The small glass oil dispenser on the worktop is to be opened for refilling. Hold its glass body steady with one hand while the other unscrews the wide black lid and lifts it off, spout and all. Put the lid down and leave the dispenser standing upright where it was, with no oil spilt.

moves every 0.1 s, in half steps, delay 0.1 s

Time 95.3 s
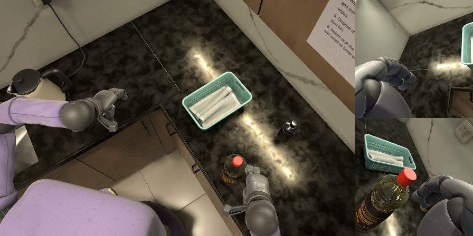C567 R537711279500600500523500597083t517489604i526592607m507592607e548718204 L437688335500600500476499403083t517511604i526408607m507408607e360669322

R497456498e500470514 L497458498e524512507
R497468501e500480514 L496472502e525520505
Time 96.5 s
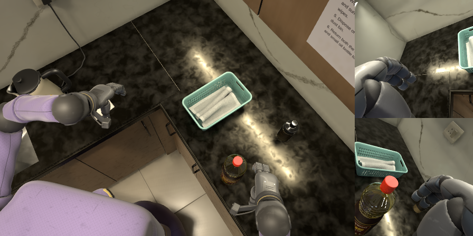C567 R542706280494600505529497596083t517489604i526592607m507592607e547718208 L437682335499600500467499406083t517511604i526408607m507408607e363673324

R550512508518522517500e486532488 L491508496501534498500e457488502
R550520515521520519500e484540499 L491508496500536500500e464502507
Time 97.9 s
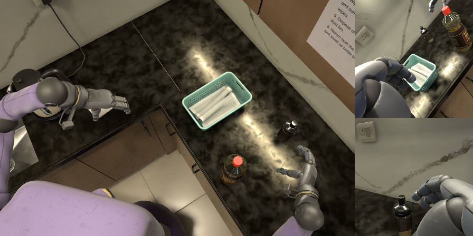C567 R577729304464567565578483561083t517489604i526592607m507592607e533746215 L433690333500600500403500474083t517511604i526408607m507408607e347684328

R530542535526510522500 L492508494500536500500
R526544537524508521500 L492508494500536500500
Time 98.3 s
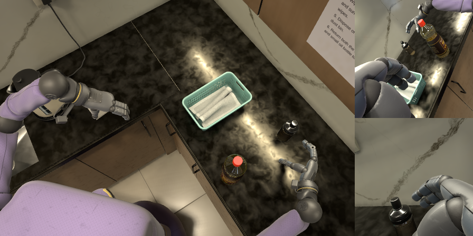C567 R585740314458544580585488551083t517489604i526592607m507592607e527752226 L432693332500600500400500505083t517511604i526408607m507408607e348690329

R524544536525506524500 L492510494500536500500
R526544537525506524500 L492510494500536500500
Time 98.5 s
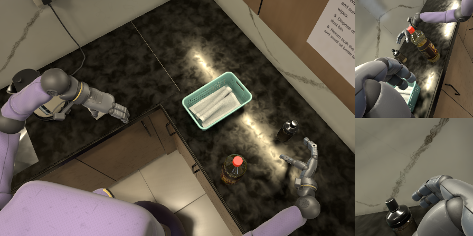C567 R588745318456532584587491548083t517489604i526592607m507592607e525753231 L431694332500600500402500519083t517511604i526408607m507408607e349691329

R524544536523506523500 L492508494500536500500
R522538532520506521500 L493506495500532500500e510502500
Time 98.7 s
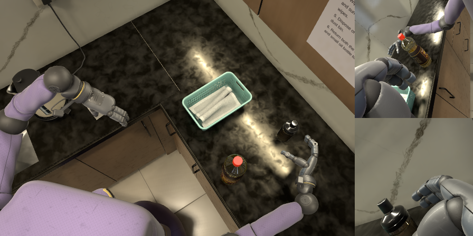C567 R591750323456520587589495546083t517489604i526592607m507592607e525752238 L430695331500600500405500532083t517511604i526408607m507408607e351693329

R518532527519506518500 L493506495500528500500
R510522517514504512500 L493502495500520500500
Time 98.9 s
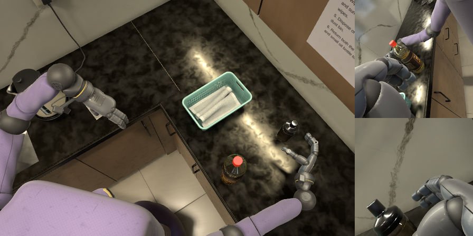C567 R593753325456513589590498544083t517489604i526592607m507592607e525751241 L430696331500600500409500540083t517511604i526408607m507408607e351693329

R504512512507502507500 L495502497500512500500
R501502506502502504500
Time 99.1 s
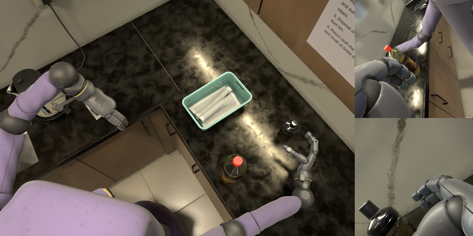C567 R594756328457506590590500543083t517489604i526592607m507592607e526748246 L430697331500600500412500547083t517511604i526408607m507408607e353693329

R498498499
R497496498500500500500
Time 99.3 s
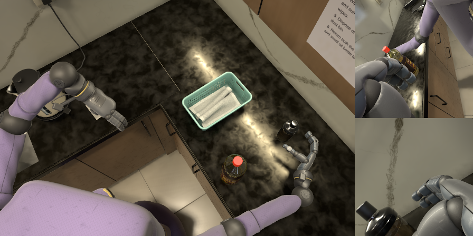C567 R594756328457506590590500543083t517489604i526592607m507592607e526748246 L430697331500600500412500548083t517511604i526408607m507408607e353693329

hold
hold
hold
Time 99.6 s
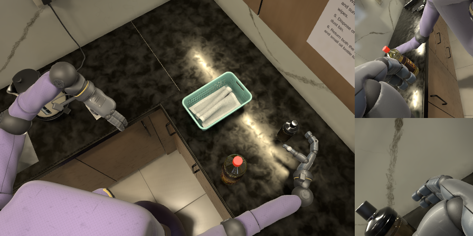C567 R594756328457506590590500543083t517489604i526592607m507592607e526748246 L430697331500600500412500548083t517511604i526408607m507408607e353693329

hold
R495494497 L497496498
R493492495 L495494497
hold
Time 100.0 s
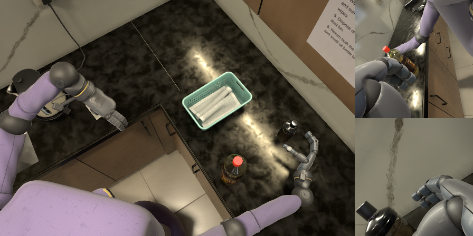C567 R594756328457506590590500543083t517489604i526592607m507592607e526748246 L430697331500600500412500547083t517511604i526408607m507408607e353693329

L495498497
hold
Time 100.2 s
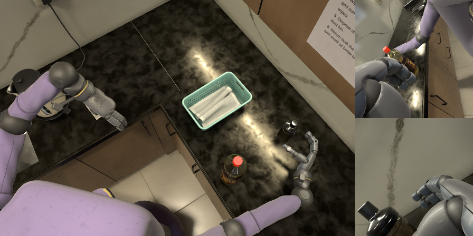C567 R594755327457506590590500543083t517489604i526592607m507592607e525748245 L429696331500600500412500548083t517511604i526408607m507408607e352693329

hold
R492498512t500504501i500495500m500495500
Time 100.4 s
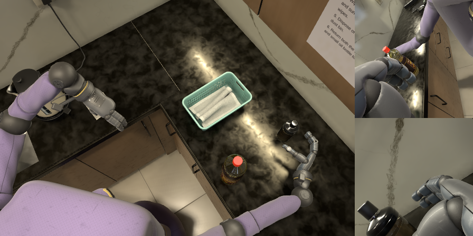C567 R594755328457506590590500543083t517489604i526592607m507592607e525748245 L429696331500600500412500547083t517511604i526408607m507408607e352693329

R488504528
R480512547i500495500m500495500
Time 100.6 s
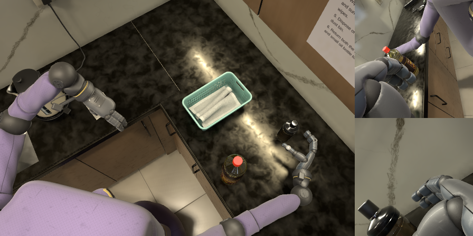C567 R593756330457505590590500543083t517491605i526589607m507589607e525748246 L429696330500600500412500547083t517511604i526408607m507408607e352693329

R474514560t500507501i500495500m500495500
R470514562503500499500i500495500m500495500
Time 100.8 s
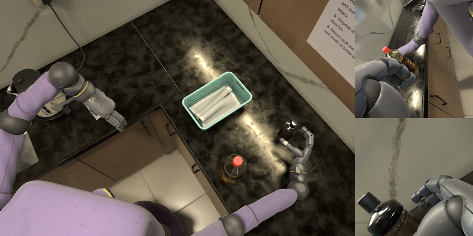C567 R591758337457505590590500543076t517494605i526586607m507586607e525746252 L429697331500600500412500547083t517511604i526408607m507408607e352693329

R470510555t500505500i500495500m500495500
R475506541t500504500i500495500m500495500
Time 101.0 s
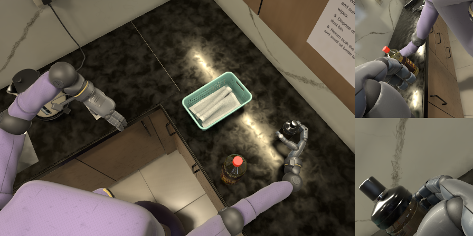C567 R588760344457504590590500543068t517499606i526583607m507583607e524743257 L429697331500600500412500547083t517511604i526408607m507408607e352693329

R482504526t500503500i500495500m500495500
R489498512t500504500i500495500m500495500
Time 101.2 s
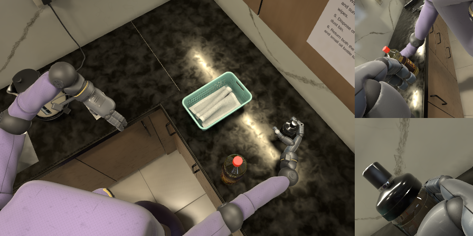C567 R586761347457504590590500543063t517501606i526580607m507580607e524741259 L429697331500600500412500547083t517511604i526408607m507408607e352693329

Rt500499500i500495500m500495500
Ri500495500m500495500
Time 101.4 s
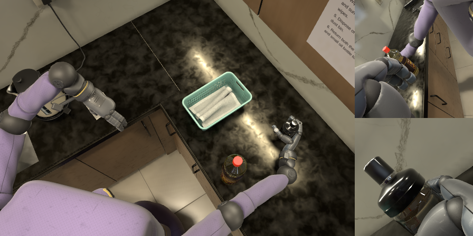C567 R586761348457505590590500543059t517502606i526577607m507577607e524741259 L429696331500600500412500547083t517511604i526408607m507408607e352693329

Ri500495500m500495500
Ri500495500m500495500
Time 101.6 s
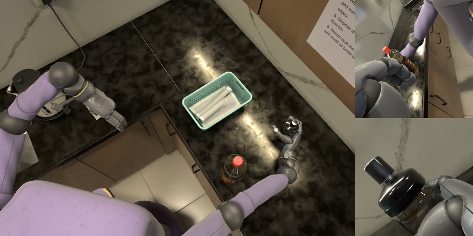C567 R586761348457505590590500543059t517500606i526574607m507574607e524741259 L429696331500600500412500547083t517511604i526408607m507408607e352693329

Ri500495500m500495500
Ri500495500m500495500
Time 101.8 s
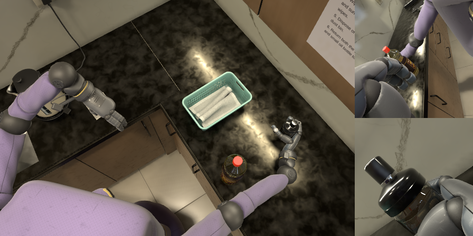C567 R586761348457505590590500543055t517500606i526571607m507571607e524741259 L429696331500600500412500547083t517511604i526408607m507408607e352693329

Rt500499500i500495500m500495500
Ri500495500m500495500
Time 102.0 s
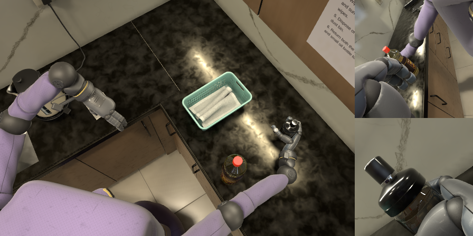C567 R586761348457505590590500543053t517499606i526568607m507568607e524741259 L429696331500600500412500547083t517511604i526408607m507408607e352693329

Ri500495500m500495500
Ri500495500m500495500
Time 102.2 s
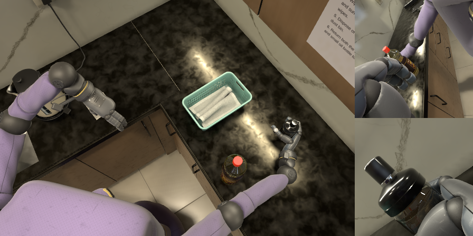C567 R586761348457505590590500543050t517499606i526564607m507564607e524741259 L429697331500600500412500547083t517511604i526408607m507408607e352693329

Rt500499500i500495500m500495500
Ri500495500m500495500
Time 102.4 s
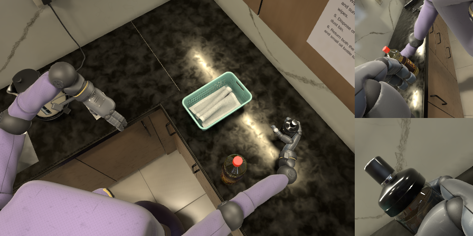C567 R586761348457505590590500543048t517499606i526562607m507562607e524741259 L429697331500600500412500547083t517511604i526408607m507408607e352693329

Ri500495500m500495500
Ri500495500m500495500
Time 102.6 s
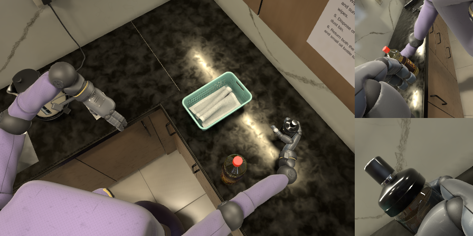C567 R586761348457505590590500543046t517498606i526559607m507559607e524741259 L429697331500600500412500547083t517511604i526408607m507408607e352693329

Ri500499500m500495500
Ri500499500m500499500
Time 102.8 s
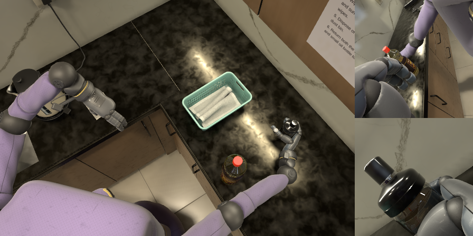C567 R586761348457505590590500543043t517497606i526556607m507556607e524741259 L429697331500600500412500547083t517511604i526408607m507408607e352693329

Rt500515501i500492497m500496498
Rt501530499i500483492m500491496
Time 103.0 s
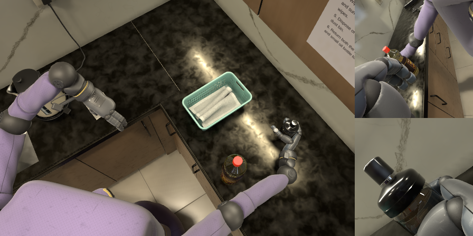C567 R586761348457505590590500543042t517498606i526556607m507556607e524741259 L429697331500600500412500547083t517511604i526408607m507408607e352693329

Rt502539495i500478488m500488495
Rt502529495i500480489m500490496
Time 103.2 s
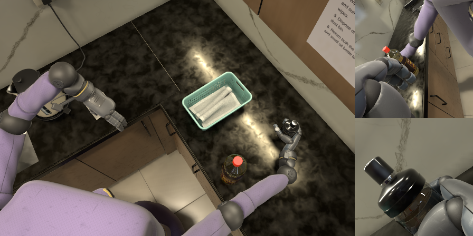C567 R586761348457505590590500543021t517515606i526552605m507552605e524741259 L429696331500600500412500547083t517511604i526408607m507408607e352693329

Rt501521497m500490496 L497498498500502500500
Rt500518498 L497500498500506500500
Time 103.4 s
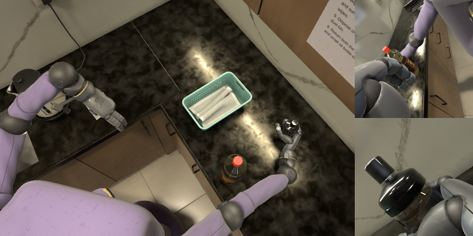C567 R586761348457504590590500543018t518518605i526551604m507551604e524741259 L429697331500600500412500548083t517511604i526408607m507408607e352693329

L498502496501510498500
L499504497500512500500
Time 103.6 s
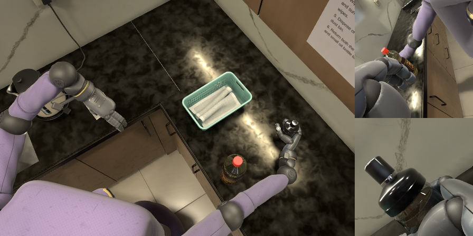C567 R586761348457504590590500543019t517516606i526551604m507551604e524741259 L429697330500600500414500550083t517511604i526408607m507408607e353693329

R497488498 L498506499500514500500
R496480495 L497508498500516500500
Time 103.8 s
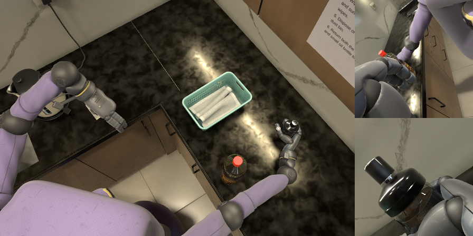C567 R586761348457505590590500543020t517516606i526551604m507551604e524741259 L430698331500600500417500556083t517511604i526408607m507408607e354694329

R491462484498498499500 L495508497500516500500
R484448470498494499500 L495508497500518500500
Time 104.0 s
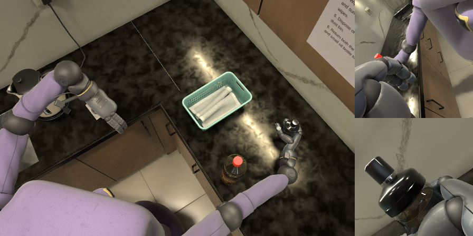C567 R586759347457505590590500543020t517516606i526551604m507551604e523742259 L430699331500600500420500560083t517511604i526408607m507408607e355694329

R476434457500490500500 L496506495501518498500
R470430445500488500500 L498506496501516498500e506496499
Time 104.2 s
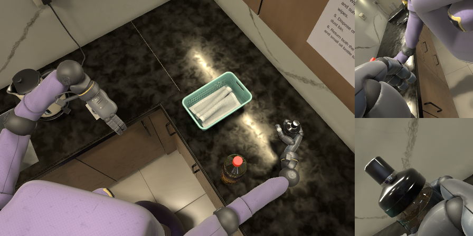C567 R583752342453505588588500547020t517516606i526551604m507551604e520750252 L430700330500600500425500566083t517511604i526408607m507408607e356695329

R461432432501486498500 L497508498500516500500
R457440422501484498500 L497508498500518500500e506490499
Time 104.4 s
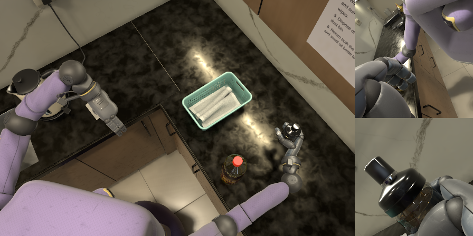C567 R579745335449505586586500551020t517516606i526551604m507551604e519754245 L429701330500600500429500571083t517511604i526408607m507408607e357694329

R454456415500482500500 L498508496500518500500e510490500
R453472410502480501500 L497506498500516500500e508492498
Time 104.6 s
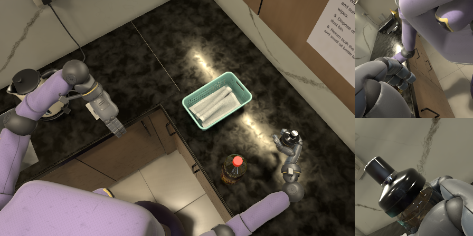C567 R575741328445505583584500555020t517516606i526551604m507551604e518756241 L430702330500600500433500574083t517511604i526408607m507408607e357694329

R452484404503480499500 L497508498500516500500
R450492403501480498500t501521497i500482491m500492497 L497508498500516500500e508492498
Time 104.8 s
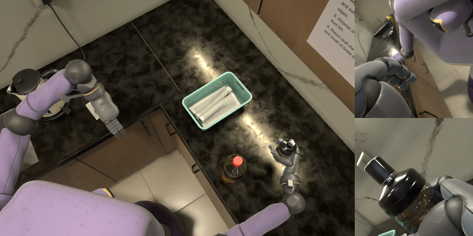C567 R570739318439505579579501561020t517516606i526551604m507551604e517759233 L430703330500600500438500579083t517511604i526408607m507408607e358693329

R448500402501478498500 L497508498500518500500e508490498
R449504405501478498500 L497506498501518498500e508492498
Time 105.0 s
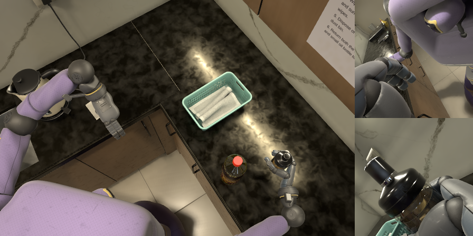C567 R563740305432505573573500568020t517516606i526551604m507551604e513763222 L430704330500600500445500584083t517511604i526408607m507408607e359692328

R448508406501478498500 L497508498501518498500
R446512405503478499500 L497508498500516500500e511494498
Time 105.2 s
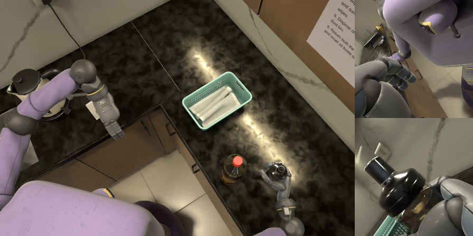C567 R558741297428505569569500572020t517516606i526551604m507551604e512764219 L430705330500600500449500586083t517511604i526408607m507408607e359691328

R442516412503478499500 L498508496500516500500e511490498
R437518418501478498500 L497506498500518500500e514490497
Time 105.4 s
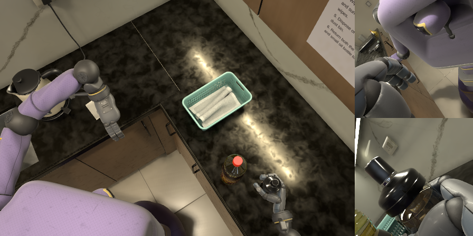C567 R552743287422505563563500578020t517516606i526551604m507551604e508765212 L430706330500600500455500589083t517511604i526408607m507408607e360691328

R428518429500478500500 L497508498500518500500
R417514441501478498500 L497508498500516500500e509494497
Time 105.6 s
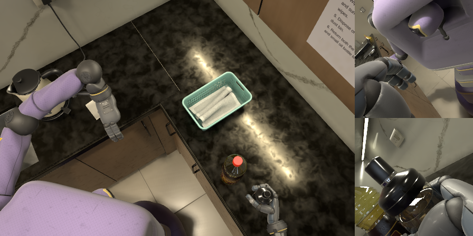C567 R543746277416505555555501584020t517516606i526551604m507551604e501767204 L430708330500600499463501593083t517511604i526408607m507408607e362690328

R407510456501480498500 L497508498500516500500e509490497
R401506471503482499500 L497506498503518499500e514488497
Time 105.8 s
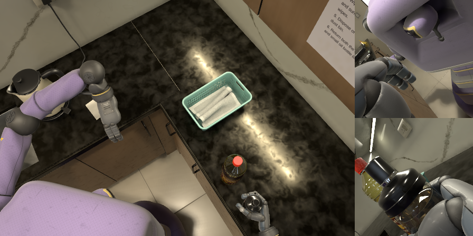C567 R532748272413505548548500588020t517516606i526551604m507551604e495768199 L430709330500600499469501595083t517511604i526408607m507408607e363688327

R399504492503482499500e452498457 L497508498501518498500
R398504508501482498500e470484438 L497506498500516500500
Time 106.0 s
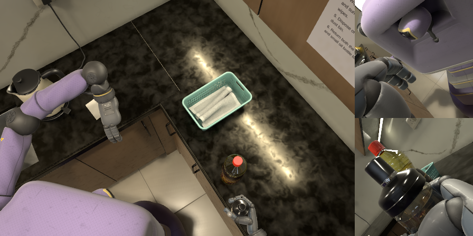C567 R521749270410505542542500591020t517516606i526551604m507551604e488768195 L430710330501600500476501597083t517511604i526408607m507408607e364688327

R400502526500486500500e487478440 L498508496500516500500e515492496
R406500542500490500500e503480456 L499508497500518500500e512488496
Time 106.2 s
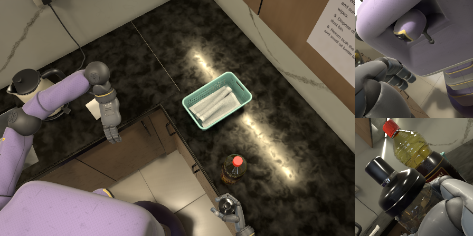C567 R510749273407505537537500593020t517516606i526551604m507551604e486766188 L430711330500600499482501598083t517511604i526408607m507408607e365687327

R411500556500492500500e502494487 L497506498500518500500e513490495
R414498565500494500500e493508517 L497508498500518500500
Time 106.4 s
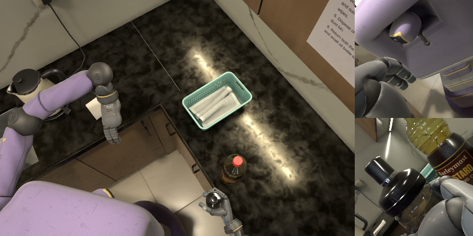C567 R500750278406504534534500594020t517516606i526551604m507551604e486765186 L430712330500600499489501599083t517511604i526408607m507408607e367686326

R414494569e504508519 L497508498501518498500
R413494567499500497500t500521496m500493498e505508521 L497508498502516501500e512492496
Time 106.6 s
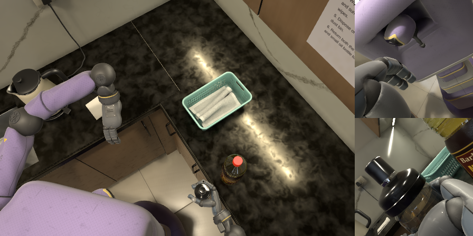C567 R493749284406504532533500595020t517516606i526551604m507551604e486765187 L430713330500600499494501600083t517511604i526408607m507408607e367686326

R410494564e504510527 L497506498502516501500e513486495
R408494563e506512531 L498506496501518498500
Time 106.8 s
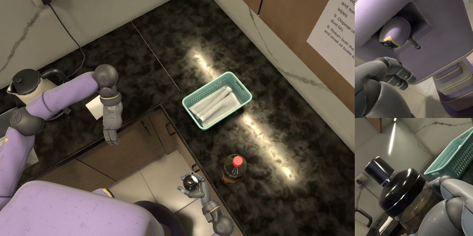C567 R480749293405504532532500595019t517517605i526551604m507551604e486767190 L430714330500600500502500600083t517511604i526408607m507408607e369685326

R408496563e499516540 L498508496500518500500e513496495
R408494563e502516547 L497508498500516500500e513492495
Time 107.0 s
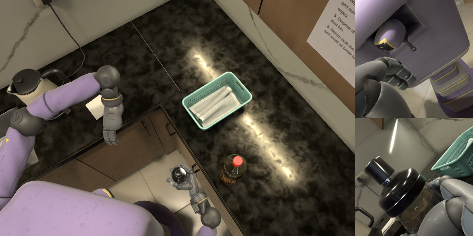C567 R473749298405504532532500595019t516517605i526551604m507551604e486767192 L430715329500600500507500600083t517511604i526408607m507408607e370685326

R408492563e494518554 L498506499500514500500e511492495
R409494562e494520562 L497506498500514500500
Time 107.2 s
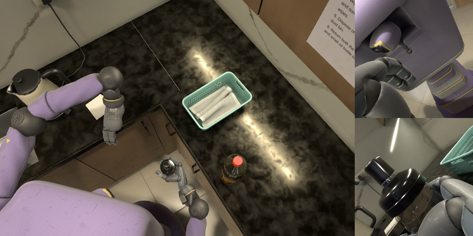C567 R460748307405504532532500595019t516517605i526551604m507551604e485770199 L430716330500600499515501599083t517511604i526408607m507408607e371683325

R408494563e498516567 L498502496500510500500
R408494563e495514574 L499500497501506498500
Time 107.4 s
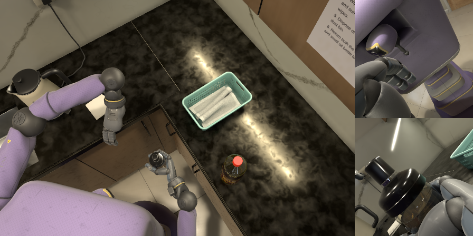C567 R452748312405504532532500595019t516517605i526551604m507551604e485771203 L430717330500600499518501598083t517511604i526408607m507408607e372683325

R408494563501504498500i500483492e484512576
R409494562e476510578
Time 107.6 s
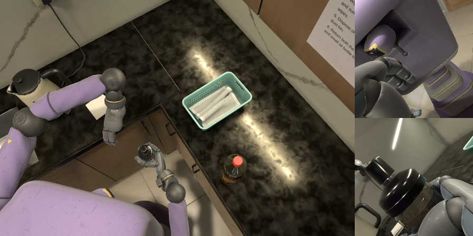C567 R442748318405504532532500595019t516517605i526551604m507551604e484772210 L430717330501600500520500598083t517511604i526408607m507408607e372683324

R418492556e474506574
R430494549e474502567
